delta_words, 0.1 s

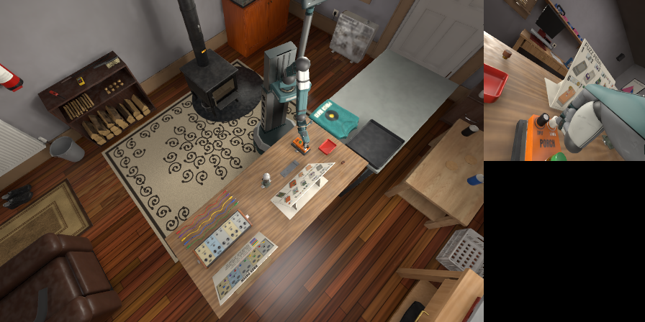R 378 1471 790, 5 96 -29, 14 -29 -94, 0, tips 21 44 81, 17 48 125, 6 44 75. Base. Camera 1551, -7 90 42, 100 7 0

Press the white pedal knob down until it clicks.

R left 1 down 9 tipaway 0t500500501i500500500m500500500 B500500500
